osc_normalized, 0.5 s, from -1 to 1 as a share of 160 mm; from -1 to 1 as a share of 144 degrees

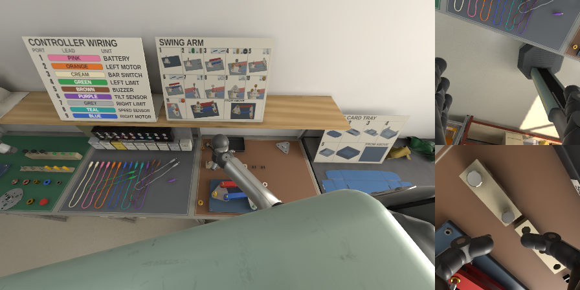R 487 -110 874, 9 -3 -100, 66 -75 8, 27, tips 0 -24 129, 23 103 129, 0 21 131, -23 102 129. L 362 429 1380, 0 0 -100, 0 -100 0, 126, tips 0 76 145, 23 -74 147, 0 -74 147, -23 -74 147. Base. Head -13 56. Camera 124 -14 1615, 54 -13 -83, -22 -97 0

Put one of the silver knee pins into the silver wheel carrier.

[0.082, 0.031, -0.062, -0.001, -0.006, -0.032, 0.57, 0.000, 0.000, 0.000, 0.000, 0.000, 0.000, 0.000, 0.000, 0.000, 0.000, 0.000, 0.000, -0.002, 0.000, 0.001, 0.000, 0.000, 0.000, -1.00, 0.000, 0.000, 0.000, 0.000, 0.000, 0.000, 0.000, 0.000, 0.000, 0.000, 0.000, 0.000, 0.000, 0.000, 0.000, 0.000, 0.000]
